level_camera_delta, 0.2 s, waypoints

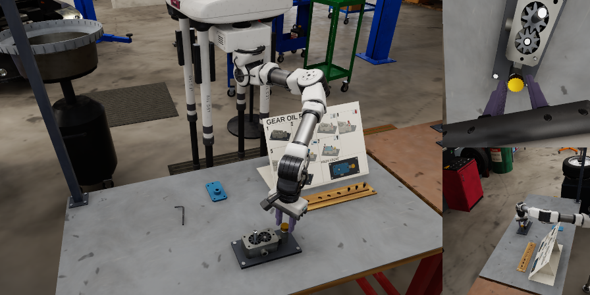R 175 786 737, 0 100 1, -72 0 69, 34. Base. Camera 872, -2 55 83, 100 3 0

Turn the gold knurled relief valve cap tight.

R500500500500501500466 B500500500
